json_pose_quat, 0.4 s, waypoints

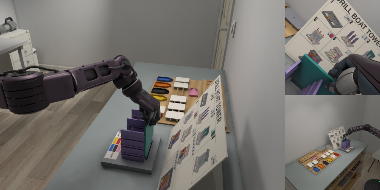R 573 -394 969, -2 -2 -100, 77 -64 0, 1, tips 12 33 104, 19 46 105, 5 46 105, -9 36 47, -18 35 43. Base. Camera 250 -976 1419, 40 79 -47, 89 -45 1
{"arm": {"position": [0.573, -0.394, 0.969], "rotation": [0.006, 0.906, 0.422, -0.016], "gripper": 0.001, "thumb": [0.012, 0.033, 0.104], "index": [0.019, 0.046, 0.105], "middle": [0.005, 0.046, 0.105], "ring": [-0.009, 0.036, 0.047], "little": [-0.018, 0.035, 0.043]}, "base": [0.000, 0.000, 0.000]}

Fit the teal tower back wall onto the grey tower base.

{"arm": {"position": [0.574, -0.394, 0.965], "gripper": 0.000, "thumb": [0.013, 0.044, 0.100], "index": [0.018, 0.040, 0.103], "middle": [0.005, 0.040, 0.102], "little": [-0.018, 0.036, 0.043]}}
